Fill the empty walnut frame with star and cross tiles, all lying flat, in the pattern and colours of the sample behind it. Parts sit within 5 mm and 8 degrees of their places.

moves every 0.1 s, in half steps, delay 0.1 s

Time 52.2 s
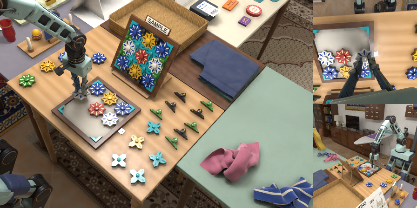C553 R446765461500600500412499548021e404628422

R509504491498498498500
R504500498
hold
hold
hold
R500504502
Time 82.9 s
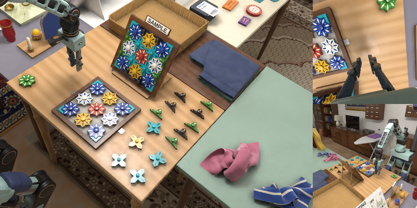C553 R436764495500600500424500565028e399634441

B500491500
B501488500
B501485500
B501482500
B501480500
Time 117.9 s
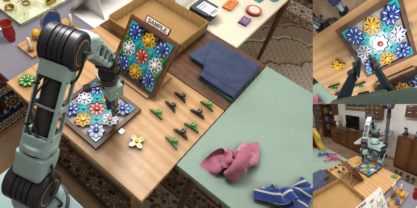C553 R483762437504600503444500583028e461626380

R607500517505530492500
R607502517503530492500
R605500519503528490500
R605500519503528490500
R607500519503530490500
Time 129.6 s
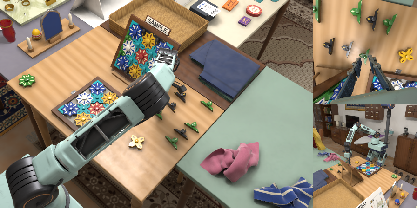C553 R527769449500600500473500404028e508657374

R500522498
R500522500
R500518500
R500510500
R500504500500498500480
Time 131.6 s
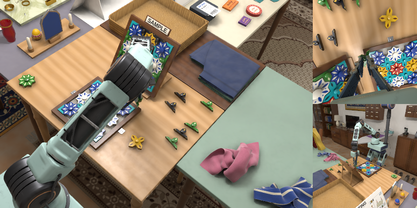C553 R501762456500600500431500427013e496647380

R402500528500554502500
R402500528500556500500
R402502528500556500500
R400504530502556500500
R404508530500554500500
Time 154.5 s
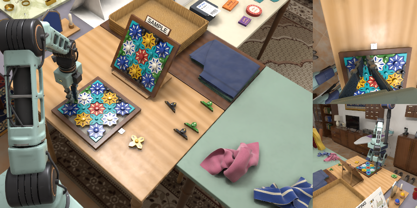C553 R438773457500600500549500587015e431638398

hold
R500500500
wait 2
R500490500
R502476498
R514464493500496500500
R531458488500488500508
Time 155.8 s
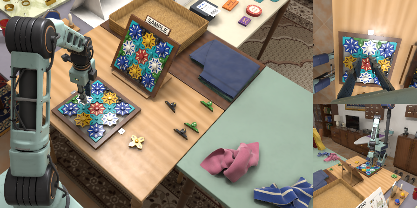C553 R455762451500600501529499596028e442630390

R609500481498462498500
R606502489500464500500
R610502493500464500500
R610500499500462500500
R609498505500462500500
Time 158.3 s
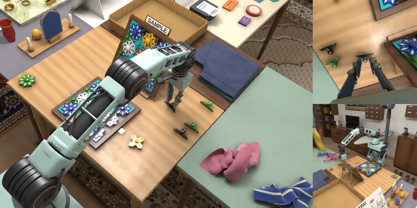C553 R543771459500600500430500571028e494666395

R500518500
R500510502
R500502502500500500480
hold
R500498500
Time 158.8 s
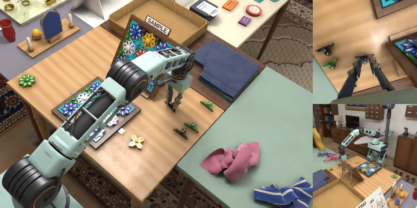C553 R543775459500600500430500571022e495668396

hold
hold
hold
R500486500500500500495
R498472498
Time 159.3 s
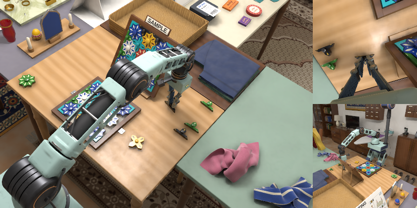C553 R543774459500600500430500571013e495668396

R487458491500498500500
R473450480
R448452465500496500500
R425466455500494500500
R409482452498494500500
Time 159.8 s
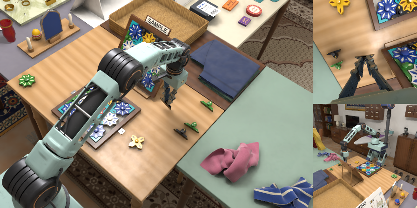C553 R534763454500600501428500569013e490654391

R403494456498494502500
R399500460498494502500
R398500464498494502500
R396500471498494502500
R396500475498492502500
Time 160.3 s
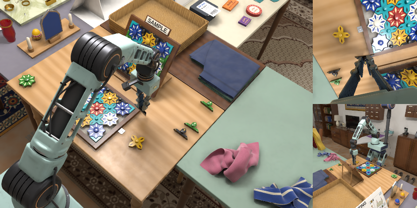C553 R507761443501600501424500565013e477635384

R396500477498492500500
R394500479498494500500
R395500481498494502500
R395500483500494502500
R393502485500494502500
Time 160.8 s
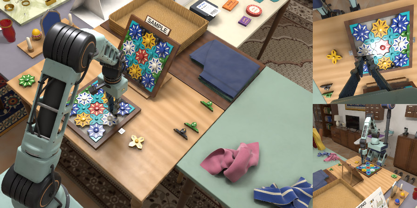C553 R476762437500600500420500560013e461626380

R393506489498494500500
R395510491498494500500
R397512491500494502500
R407512492500494502500
R424512495500496502500
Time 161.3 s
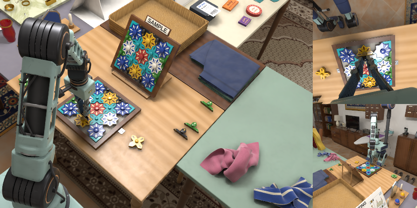C553 R450764435500600500417500556013e450624381

R448512497500496502500
R468508498
R486502499
R496500500
hold
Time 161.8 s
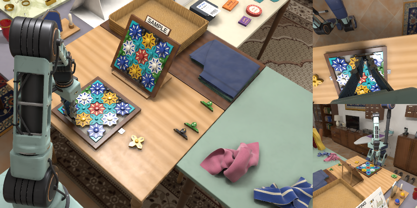C553 R439766434500600500416500554013e445625383

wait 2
R500504500
R500512502e507506510
R500518502
R500520502
R500520500
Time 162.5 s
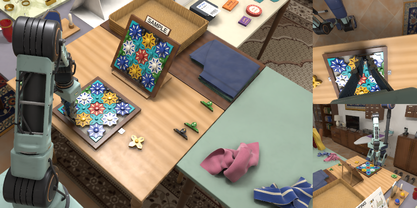C553 R439768435500600500416500554013e445626385

R500518500
R500514500
R500510500
hold
R500502500
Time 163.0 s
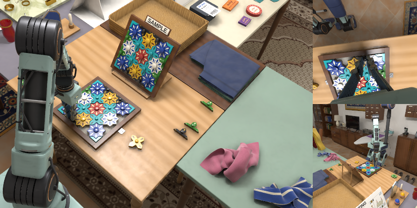C553 R439772435500600500416500554013e445628388

hold
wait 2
R500500500500500500510
R500500500500500500507
hold
hold
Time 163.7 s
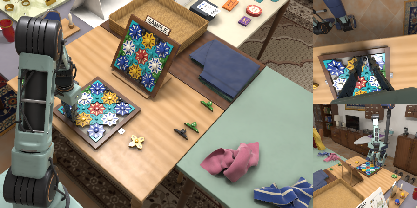C553 R439772435500600500416500554020e445628388

hold
hold
R500490500
R504478500
R518464499
R536458498500500500508
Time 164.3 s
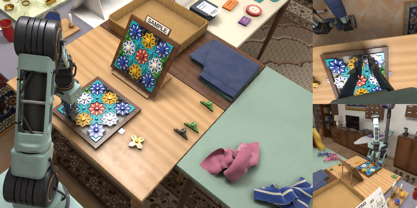C553 R440769435500600500416500554020e445627386

R564462496
R592472492
R606486493
R612496493
R614502493498498498500
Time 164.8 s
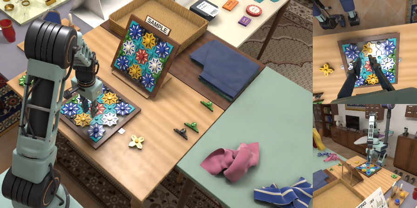C553 R462762433499600501416499554028e455623378

R614502493
R612500491500498498500
R614500491
R616500493
R612500493500498500500
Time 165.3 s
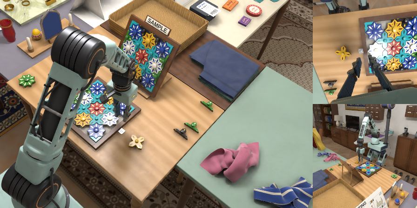C553 R493762430500600500415500552028e469626376

R612500493
R612500491
R612504491
R610508493
R610514493500498498500
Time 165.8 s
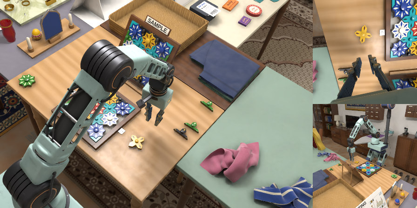C553 R527763428499600500414499551028e487635375

R610518493
R598520492
R580518493502500498500
R556514496
R534510498
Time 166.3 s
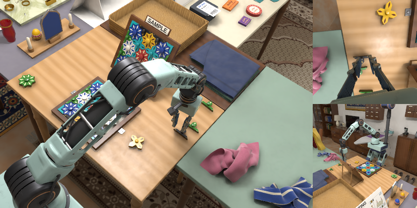C553 R549767425499600500414499551028e498645375

R516506499
hold
hold
hold
hold
R500506500
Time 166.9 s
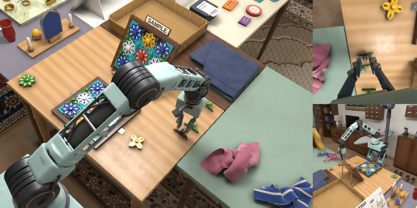C553 R553768425500600500414500551028e501648375

R500514502
R500522502
R500526500
R500524500
R500516500
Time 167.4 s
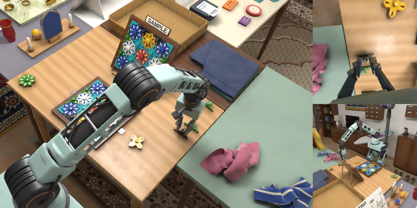C553 R553772425500600500414500551028e502650376

R500510500
R500504500500500500480
hold
hold
R500498500
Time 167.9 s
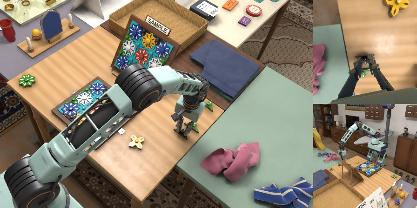C553 R553775425500600500414500551015e502652376

hold
hold
R500500500500500500495
R500498500
R500486500
R496472500
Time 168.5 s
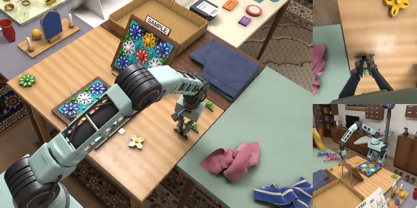C553 R553774425500600500414500551013e502651376

R484458499
R466450498
R436454498
R410466496
R395482495
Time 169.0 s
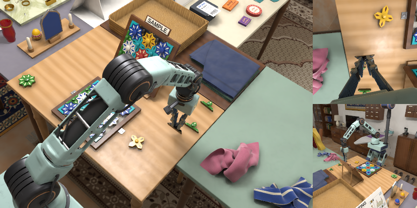C553 R542763425500600501414500551013e496642374

R389494495
R391500495
R389500495
R387500495
R391500495
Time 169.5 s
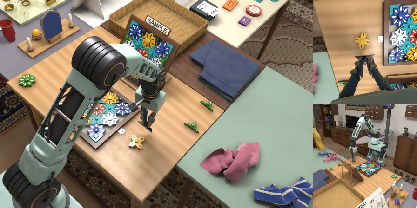C553 R512762424501600500414500551013e480629373

R391500495
R391500495
R390502497
R389506495
R391508495
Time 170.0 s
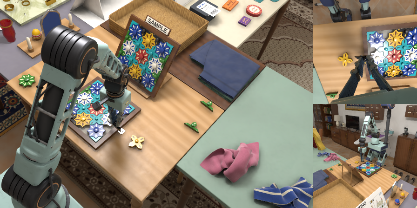C553 R482762423501600500414500551013e465622373

R396510497500498502500
R406514496
R422514497
R446510497
R468506498
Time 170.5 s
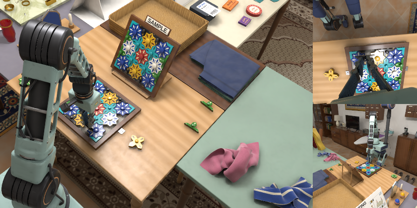C553 R457765423501600500413500550013e453621375

R484504499
hold
hold
hold
hold
R500504500
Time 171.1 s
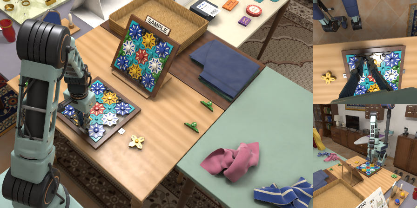C553 R454766422500600500413500550013e452621376

R500512500500502500500
R500518500
R500520500
R498520500
R498518500
